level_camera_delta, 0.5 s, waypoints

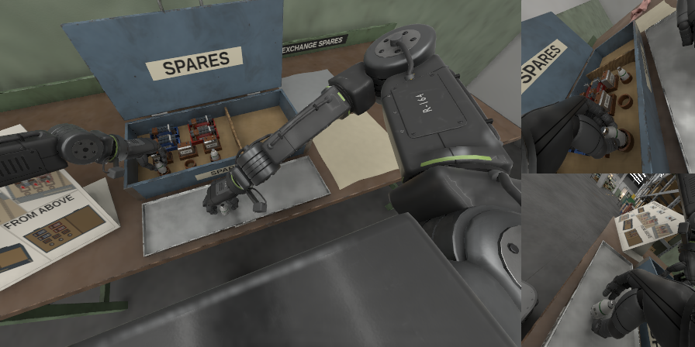R -99 506 202, -1 100 0, -99 -1 -14, 38, tips 13 14 105, 20 64 105, 5 65 105, -9 34 56, -18 33 50. L -296 474 324, 1 100 -1, -58 0 -81, 10, tips 12 -26 104, 21 -48 105, 5 -49 105, -8 -36 47, -18 -35 43. Base. Head -20 58. Camera 540, 0 85 53, 100 0 0

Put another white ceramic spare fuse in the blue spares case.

R500500500500500500499t500500500i500500500m500500500r500500500l501500500 L499511501500500500490t503487496i497510495m500505497r500500500l500500500 B500500500
